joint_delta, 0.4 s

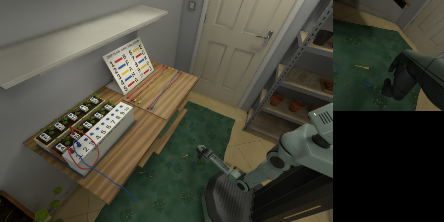R joints 27 -3 83 -26 -52 45, 469 -255 170, 0 0 -100, 48 -88 0, 13, tips 22 34 129, 23 79 130, 8 52 89, -13 48 80. Torso joints 187. Base. Camera 476 675 1613, 27 -64 -72, -88 -47 9

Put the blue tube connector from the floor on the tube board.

R500497511503493496499t500500500i500500500m500500500r500500500 T457 B500500500
